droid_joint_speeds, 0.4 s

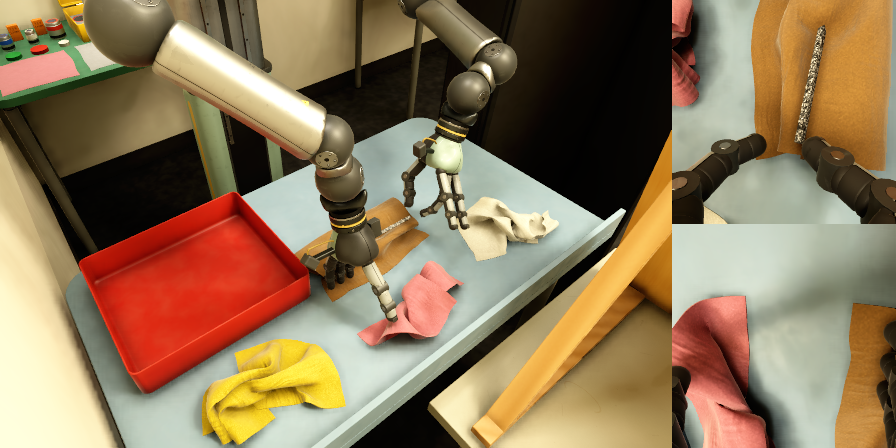R joints 66 17 -112 66 -43 -24 -42, 595 -110 39, 30 -1 -96, -96 0 -30, 126, tips 0 -75 145, 23 74 146, 0 74 147, -23 74 147. L joints 21 21 -23 75 -73 -34 92, 511 100 77, 8 -50 -87, -100 -4 -7, 24, tips 0 22 145, 23 -103 129, 0 -20 147, -23 -101 131. Torso joints 916. Base. Camera 974 -440 714, -58 41 -70, 60 80 -2

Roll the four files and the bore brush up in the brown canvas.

[0.00, 0.00, 0.00, 0.00, 0.00, 0.00, 0.00, 0.00, 0.000, 0.000, 0.000, 0.000, 0.000, 0.000, 0.000, 0.000, 0.000, 0.000, 0.000, 0.000, 0.00, 0.06, -0.10, 0.01, 0.02, 0.09, 0.08, 0.81, 0.000, 0.000, 0.000, 0.000, 0.000, 0.000, 0.000, 0.000, 0.000, 0.000, 0.000, 0.000, 0.000, 0.000, 0.000, 0.000]
